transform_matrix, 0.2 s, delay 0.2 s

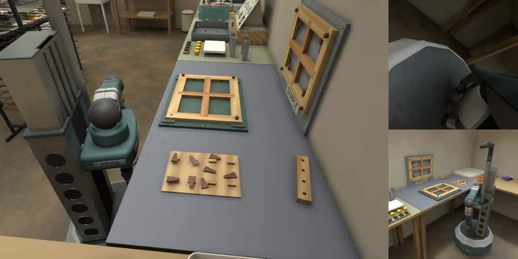R 55 85 288, -25 -10 -96, 39 -92 0, 5, tips 18 30 107, 19 55 109, 7 45 65. Base. Camera 255 -753 1366, 14 78 -62, 99 -17 1
matrix: 0.888 0.386 -0.250 0.055 0.372 -0.922 -0.105 0.085 -0.271 0.000 -0.962 0.288; gripper: 0.005; thumb: 0.018 0.030 0.107; index: 0.019 0.055 0.109; middle: 0.007 0.045 0.065
base: 0.000 0.000 0.000

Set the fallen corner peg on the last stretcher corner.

matrix: 0.888 0.386 -0.251 0.055 0.371 -0.923 -0.105 0.085 -0.272 -0.001 -0.962 0.327; gripper: 0.000; thumb: 0.018 0.032 0.105; index: 0.020 0.051 0.106
